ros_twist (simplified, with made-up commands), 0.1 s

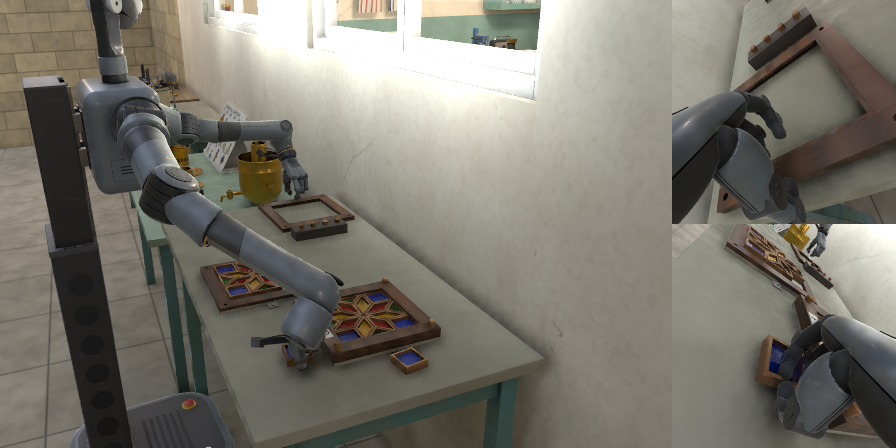R 260 -618 828, 8 18 -98, 40 89 20, 0, tips 17 37 107, 25 54 108, 6 44 71, -13 40 63. L 628 294 847, 1 -2 -100, -14 99 -2, 28, tips 17 -16 108, 27 -77 109, 6 -44 75, -13 -40 67. Base. Camera -137 -1606 1547, 41 84 -37, 90 -44 -2

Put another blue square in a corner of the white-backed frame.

right_twist: {linear: {x: 0.000, y: 0.013, z: 0.154}, angular: {x: 0.00, y: 0.00, z: 0.00}}
right_gripper: {position: 0.000}
right_thumb: {thumb_x: 0.000, thumb_y: 0.000, thumb_z: 0.000}
right_index: {index_x: 0.000, index_y: 0.000, index_z: 0.000}
right_middle: {middle_x: 0.000, middle_y: 0.000, middle_z: 0.000}
right_ring: {ring_x: 0.000, ring_y: 0.000, ring_z: 0.000}
left_twist: {linear: {x: 0.000, y: 0.000, z: 0.000}, angular: {x: 0.00, y: 0.00, z: 0.00}}
left_gripper: {position: 0.027}
left_thumb: {thumb_x: 0.000, thumb_y: 0.000, thumb_z: 0.000}
left_index: {index_x: 0.000, index_y: 0.000, index_z: 0.000}
left_middle: {middle_x: 0.000, middle_y: 0.000, middle_z: 0.000}
left_ring: {ring_x: 0.000, ring_y: 0.000, ring_z: 0.000}
cmd_vel: {linear: {x: 0.000, y: 0.000}, angular: {z: 0.00}}
